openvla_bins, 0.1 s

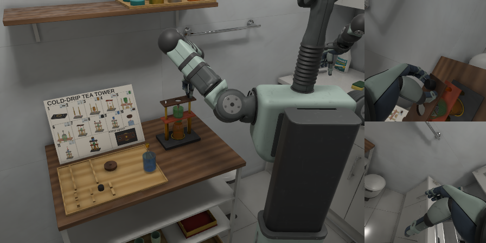R 609 -224 1243, 0 86 52, 1 -52 86, 81, tips 13 -10 103, 18 89 104, 3 90 105, -11 90 102. L 36 -132 1430, -3 86 50, 23 50 -84, 30, tips 13 -18 105, 20 -60 105, 6 -60 105, -8 -34 55. Base. Camera 879, 0 -85 -52

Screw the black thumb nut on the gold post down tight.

128 128 128 128 128 128 255 128 128 128 128 128 128 128 128 128 128 128 128 128 128 128 129 92 107 94 128 128 128 128 128 128 128 128 128 128 128 128 128 128 128
